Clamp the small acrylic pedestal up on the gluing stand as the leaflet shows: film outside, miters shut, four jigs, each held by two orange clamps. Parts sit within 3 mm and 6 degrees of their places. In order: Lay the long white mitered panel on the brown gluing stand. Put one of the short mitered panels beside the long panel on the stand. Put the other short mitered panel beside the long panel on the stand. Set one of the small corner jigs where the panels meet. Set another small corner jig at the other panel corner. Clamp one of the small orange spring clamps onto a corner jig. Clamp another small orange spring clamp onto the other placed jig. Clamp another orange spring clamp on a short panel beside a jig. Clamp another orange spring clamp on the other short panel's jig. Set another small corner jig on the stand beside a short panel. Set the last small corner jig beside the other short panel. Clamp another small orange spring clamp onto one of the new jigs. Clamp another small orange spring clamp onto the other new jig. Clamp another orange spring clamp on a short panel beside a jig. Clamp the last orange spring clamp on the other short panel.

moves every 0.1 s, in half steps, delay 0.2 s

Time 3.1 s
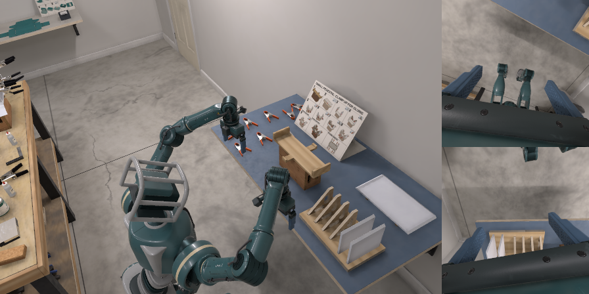C541 R525765445500600499438500579110e497732380 L487754540500600500562500421110e421734542

hold
R500496500 L500496500
R500484500e500484500 L500484500e500484500
R500468500e500466500 L500468500e498466501
R500454500e500454500 L500454500e500456500
R500446500e499452503 L500446500e504454494
R500448500e499454503 L500448500e504454494
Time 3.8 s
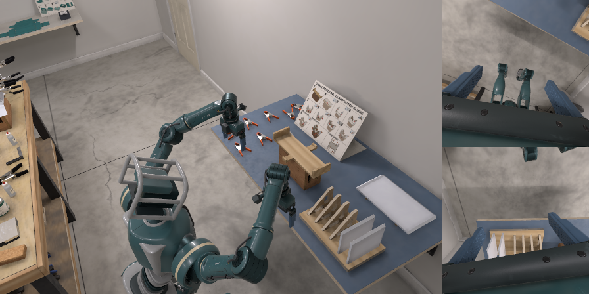C541 R525759445500600499438500578110e496726380 L487748540500600500562500421110e421728542

R500454500e500456500 L500454500e501456497
R500458500e500458500 L500458500e500458500
R500458500e500456500 L500458500e500458500
R500460500e500458500 L500460500e500458500
R500460500e500458500 L500460500e500458500
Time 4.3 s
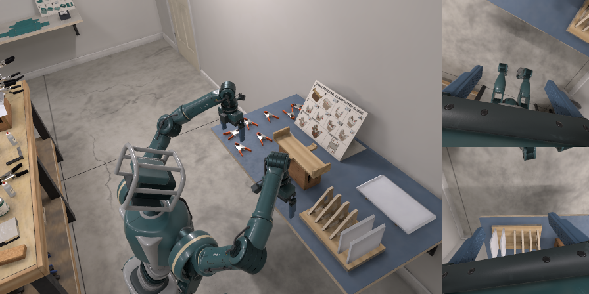C541 R525746445500600499438500578110e496714380 L487735540500600500562500421110e422717541

R500464500e502460499 L500462500e499460503
R500472500e503464497 L500472500e496462511
L500488500
hold
hold
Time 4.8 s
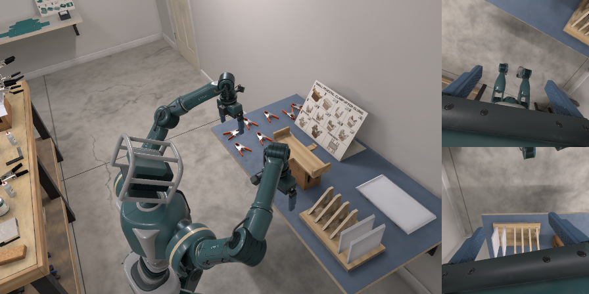C541 R525738445500600499438500579110e497705380 L487727539500600500562500421110e421707542

hold
hold
L500498500
R501498497500502500500
R504498494503506501500
R507498486504512500500
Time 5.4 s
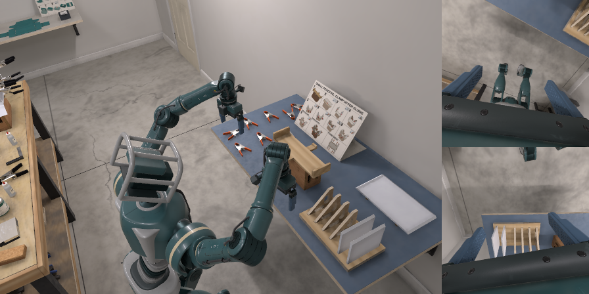C541 R525738444500600499439500579110e496705380 L487727540500600500562500421110e421708542

R511498480507518501500
R514496472510522502500e490510472
R518496466512528503500e487512464
R519498459515534504500e486520458
R522502456518540505500e487528455
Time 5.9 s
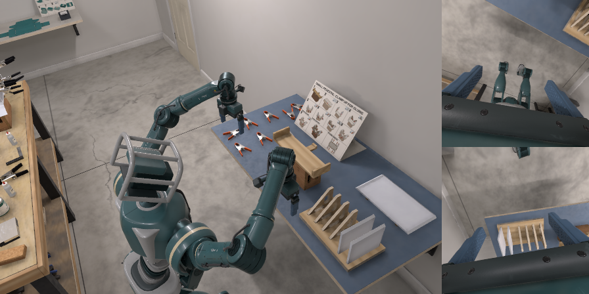C541 R528738438498600508456492589110e495708374 L487727540500600500562500421110e421708542

R525506452519542509500e487534451
R524508450521546513500e489540450
R523514448524548516500e489548450
R523522453526548519500e492556451
R526528458527548523500e496562456
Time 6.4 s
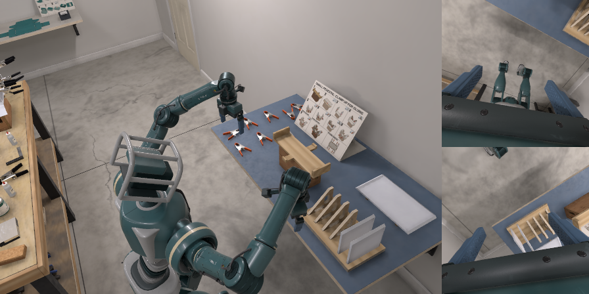C541 R534740427495596527492473596110e492718361 L487727540500600500562500421110e421708542

R524534466527548527500e500566461
R523538477527546532500
R520542491527544536500
R519546505524540540500
R518548521523534542500e524578496
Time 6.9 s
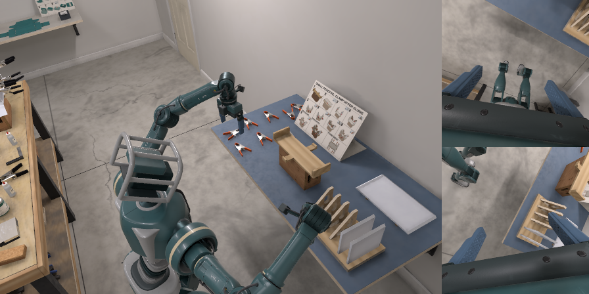C541 R540750420487582555545455577110e493737351 L487727540500600500562500421110e421708542

R517548534519528544500e531578506
R515548546515522544500e538572518
R516550552508516538500e541562528
R516556556500510530500e545556537 Le500500500
R515556559492504523500e547544543
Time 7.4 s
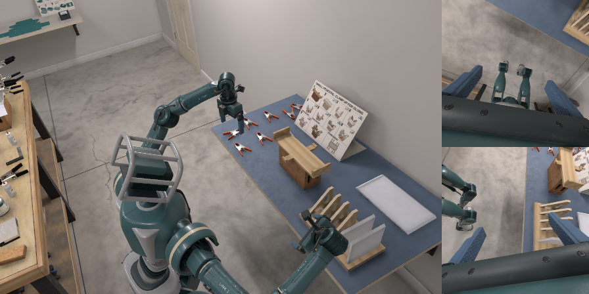C541 R544761430473567569573468560110e502756354 L487727540500600500562500421110e421708542

R512552567487498516500e551530552
R509550570481496512500e548518555
R507538571479496507500e544506557
R504530570477496503500e544494562
R501524567476496500500e540486561
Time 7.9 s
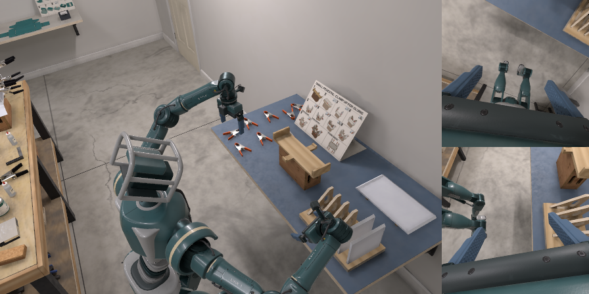C541 R547775449463573558576488564110e514763368 L487727540500600500562500421110e421708542

R499518564474498496500e534480559
R500512556474498491500e529472557 Le498498501
R504506549474498490500e524466555 Le499498498
R505500541475500487500e521462554
R507496536476502484500e513460545
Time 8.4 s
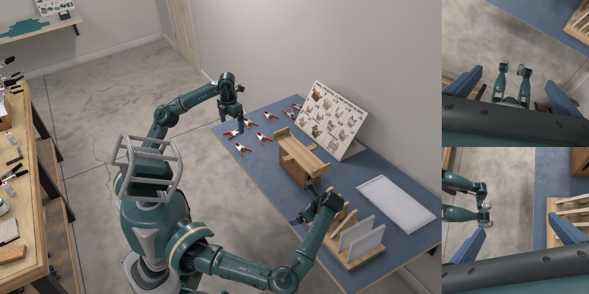C541 R547778463466585540574498567110e523757384 L487728540500600500562500421110e421707542

R508494529476504484500e509458542
R510492522478504484500e505458537
R511488515482504484500e501460528
R511488510485504485500e500466524
R510488509486504488500e501476523
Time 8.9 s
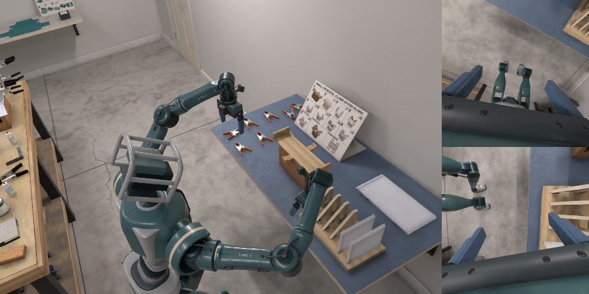C541 R549776470480595522576501565110e525746394 L487728540500600500562500421110e421707542

R508490508489504490500e499476518
R506492504492504491500
R504494500495502493500
hold
hold
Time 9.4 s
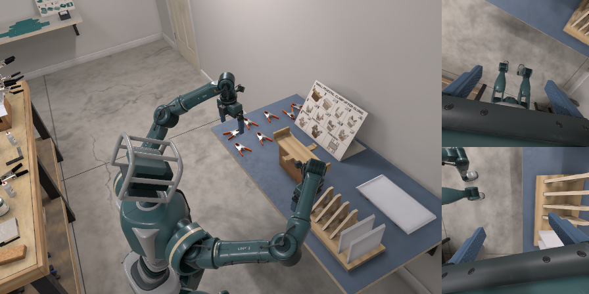C541 R551774471489598514578500562110e525741399 L487727540500600500562500421110e421707542

hold
B502499500
B507498498
B515495496
B524492493
B533488491
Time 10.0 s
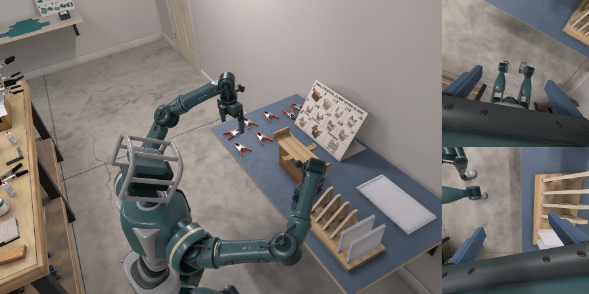C541 R553773471490599514578499562110e527741399 L489727540500600500562500421110e424707543

B540486489
B547483487
B553481486
R503502501 B558479484
B562478483
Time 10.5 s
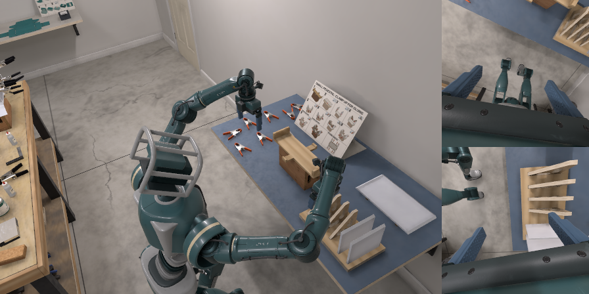C541 R574773472490599514581500559110e547741401 L512727543500600500558500419110e450707549

B565477482
B567476482
B567476481
R500500500 B567476481
B567476482
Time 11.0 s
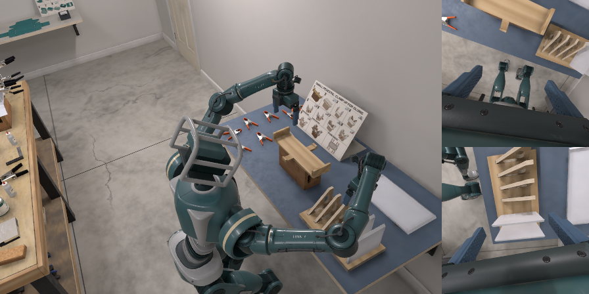C541 R613774473491599515585500553110e578741403 L557727548500600500553500415110e491707558

B564476483
B560478483
B556480484
B551482486
B544485488
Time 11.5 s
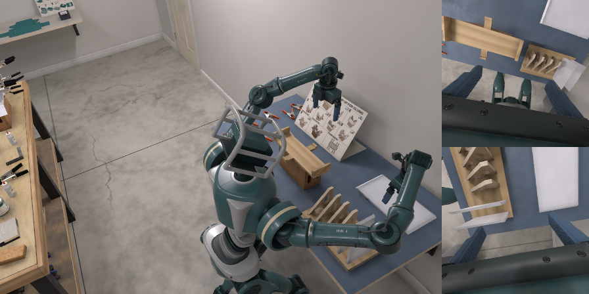C541 R645774470492598515588500548110e608741403 L593727548500600500548500412110e531707563

B537487490
B529490492
B521493494
B513496496
hold
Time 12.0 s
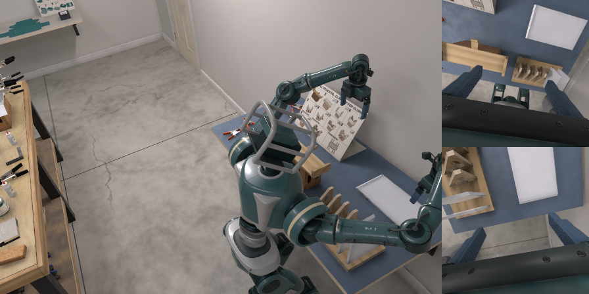C541 R667774468492598516590500544110e625741402 L618728548500600500544500410110e553707564

hold
hold
hold
hold
R509516505 L505518502500492500500e498500505
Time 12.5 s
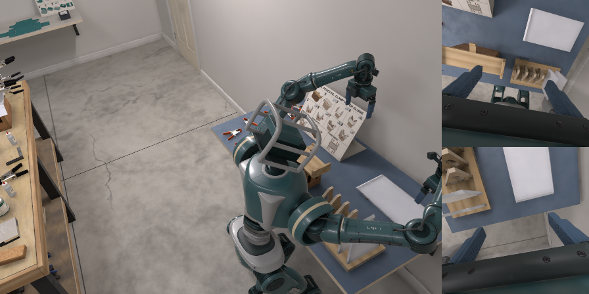C541 R667774468493599516590500544110e626741402 L619727548500600500544500410110e555707565

R517534510 L509540507498484501500e496502511
R533562516 L519572514497470503500e499514522
R544582522 L527596517497460503500
R553598527 L531614517497454503500
R554604529 L533620521497450503500
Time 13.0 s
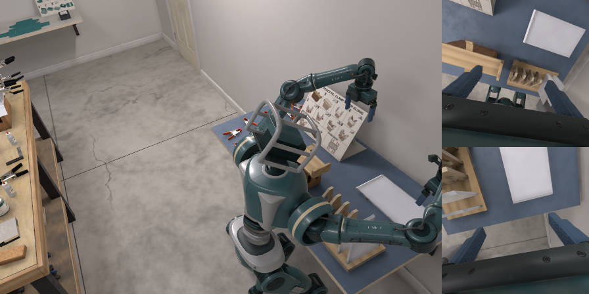C541 R674785471492598516590500544110e629745407 L623741550498600498561500420110e555710569

R551604526499500498500 L533624521495450504500
R544604520 L532622519494450502500
R533604516 L534624518496448502500
R525602513 L534622518496448502500
R519598509 L534622518496450500500
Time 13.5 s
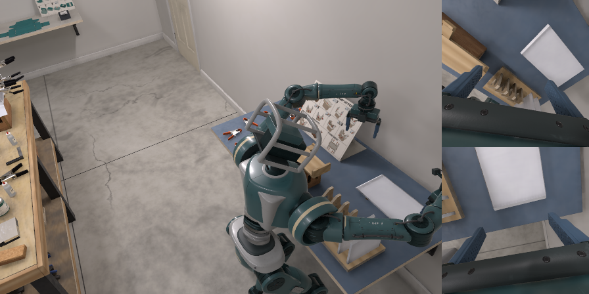C541 R685810477492598515590500544110e633756419 L631770555497600494587500452110e561724576

R516592506499500498500 L533622521496450500500
R511570506 L532620519494450501500e524558500
R508546503 L531618517494450501500
R504522500 L528614514495450498500
L525612513497450497500
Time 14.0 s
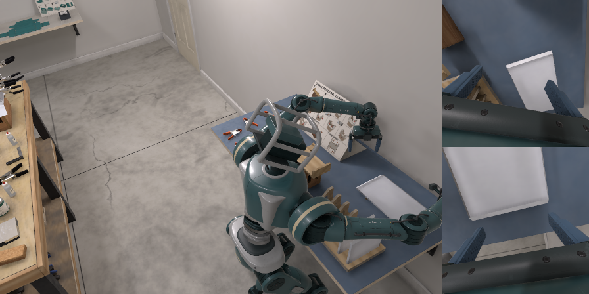C541 R689832479492599515589500545110e633767426 L640802560499599488600500496110e567739577

L523604512497452497500
L520592511497456497500
L515570509497466497500
L511546506497478499500
L505522502500490500500
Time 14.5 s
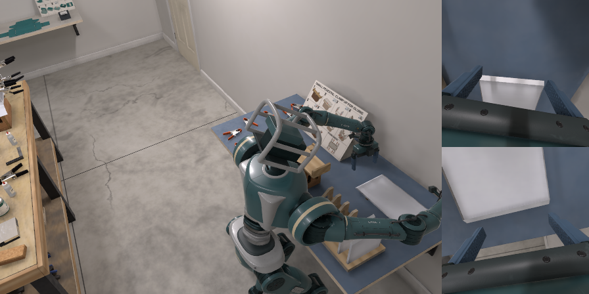C541 R689834479493599515589500545110e633767427 L646829563506599485592500538110e571755576

L502508499500496500500
hold
hold
hold
R497506499 L500504496
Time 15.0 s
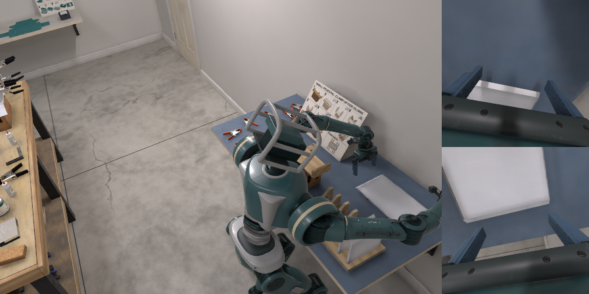C541 R689834479493599515589500545110e633767427 L647834563507599485589500545110e571757575

R495514498500498500500 L501512487
R489528496 L502524475
R487536495 L502530469498502501500
R485538496 L503532466
R488532497500498500500 L504532468
R490526502 L504526474
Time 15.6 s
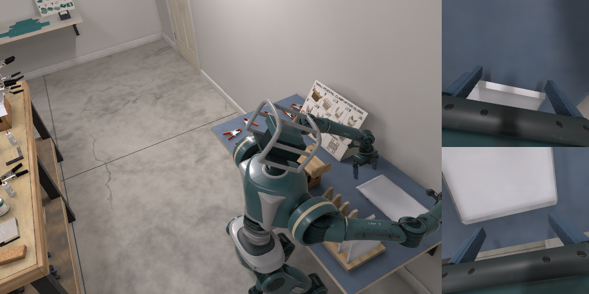C541 R687840478493599515589500545110e633770424 L647839558507598484590501545110e573760572

R493518505 L503520481
R496510506 L502512490499500498500
R497506503 L502508495
hold
hold
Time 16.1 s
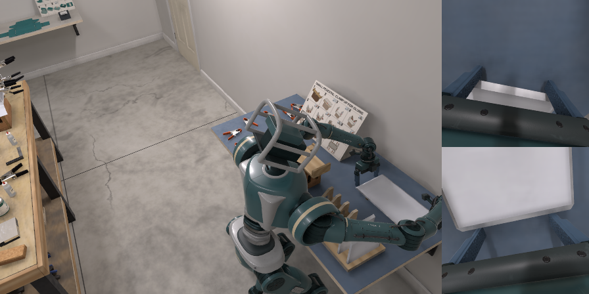C541 R685845479492599515589500546110e633772424 L648844553508598484590500544110e574763569

hold
R498500505 L502500495
R496500511 L504500489
R494500516 L507500486
R491498519 L508498483
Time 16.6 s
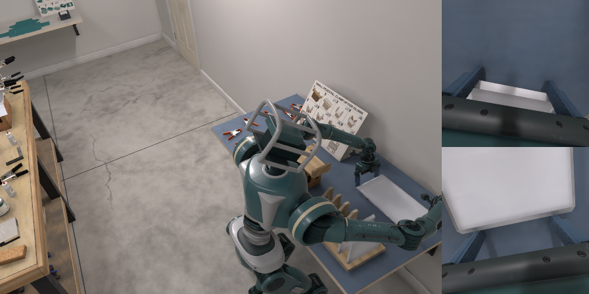C541 R685845480493599515589500546110e633772425 L649844552507598484590500544110e575764569

R492494521e501490506 L507494482
R490486522 L506484480
R484464522 L499464483
R474440526 L491442484
R463418529 L481420486e483430531
